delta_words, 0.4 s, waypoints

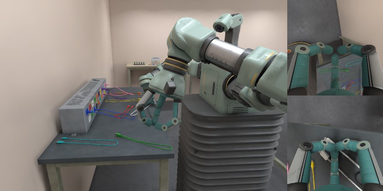R 57 482 1325, 22 87 44, -37 49 -79, 0, tips 0 -6 131, 7 2 131, -7 2 132. L 20 217 421, -35 93 -14, -85 -38 -36, 12, tips 0 14 132, 12 -7 132, -12 -7 133. Base. Camera 487, 0 30 95, 100 2 0

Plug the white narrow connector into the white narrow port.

R up 10 tipaway 0 open 15t500516486i477488476m523488476 L right 0 open 1t500500500i500500500m500500501 B500500500
